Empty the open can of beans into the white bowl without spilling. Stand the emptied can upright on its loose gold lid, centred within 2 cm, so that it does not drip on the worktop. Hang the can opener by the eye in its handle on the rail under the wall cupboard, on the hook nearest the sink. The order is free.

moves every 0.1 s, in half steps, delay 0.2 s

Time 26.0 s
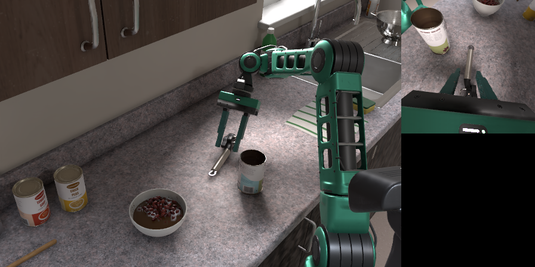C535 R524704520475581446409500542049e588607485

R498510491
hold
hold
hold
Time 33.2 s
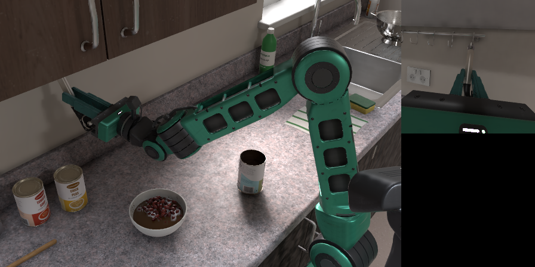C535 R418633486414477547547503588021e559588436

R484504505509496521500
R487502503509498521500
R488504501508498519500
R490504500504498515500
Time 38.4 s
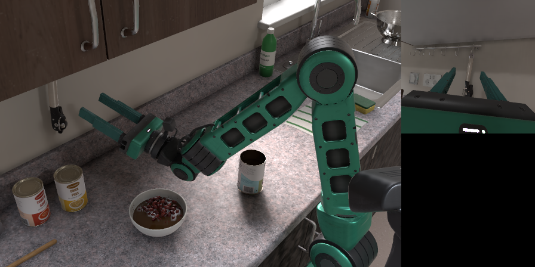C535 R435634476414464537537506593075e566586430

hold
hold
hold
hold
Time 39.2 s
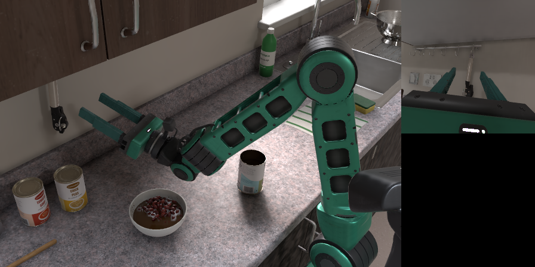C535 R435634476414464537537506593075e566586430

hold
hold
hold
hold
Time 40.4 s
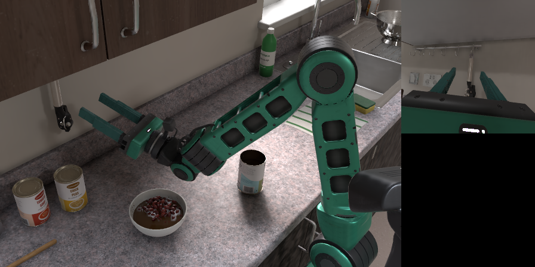C535 R435634476414464537537506593075e566586430

hold
hold
hold
hold
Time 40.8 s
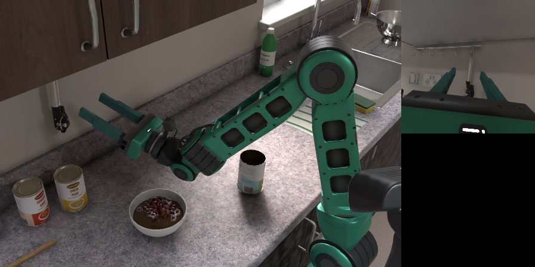C535 R435634476414464537537506593075e566586430

hold
hold
hold
hold
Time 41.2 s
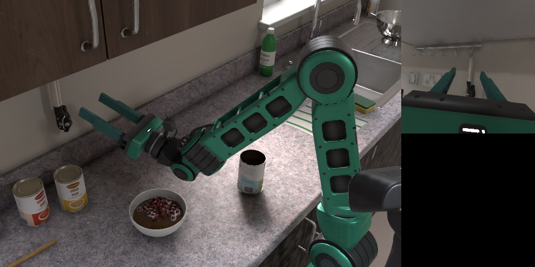C535 R435634476414464537537506593075e566586430

hold
hold
hold
hold
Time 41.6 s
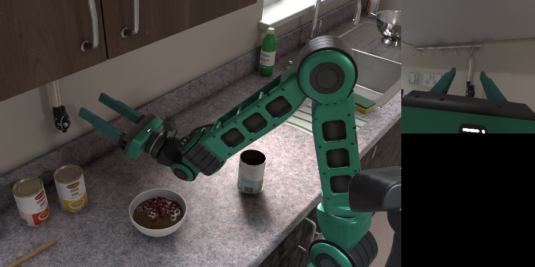C535 R435634476414464537537506593075e566586430

hold
hold
hold
hold
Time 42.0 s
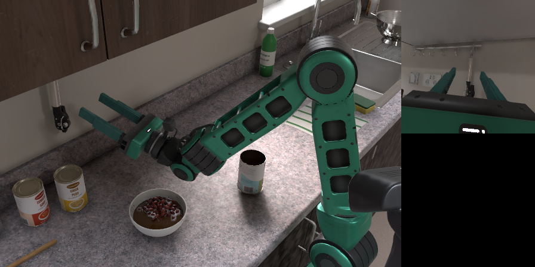C535 R435634476414464537537506593075e566586430

hold
hold
hold
hold
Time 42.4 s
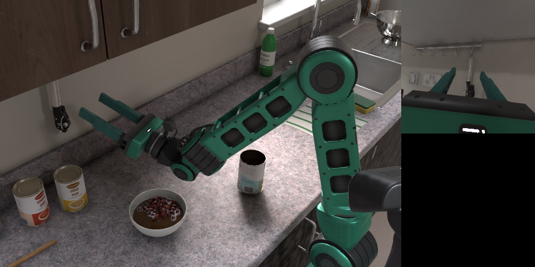C535 R435634476414464537537506593075e566586430

hold
hold
hold
hold
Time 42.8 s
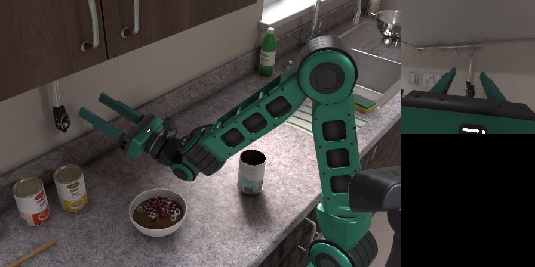C535 R435634476414464537537506593075e566586430

done
